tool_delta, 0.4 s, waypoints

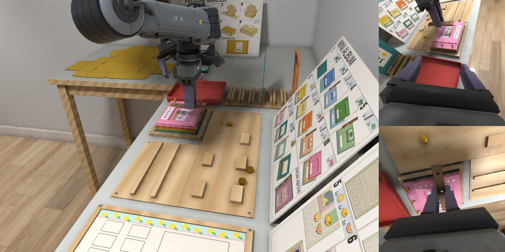R -17 386 775, -2 100 -10, -24 -10 -97, 19. L -60 357 1004, 23 55 -80, -91 40 2, 94. Base. Camera 463, -3 52 86, 100 5 0

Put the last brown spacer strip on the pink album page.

R468413486497500501494 L500500500 B500500500
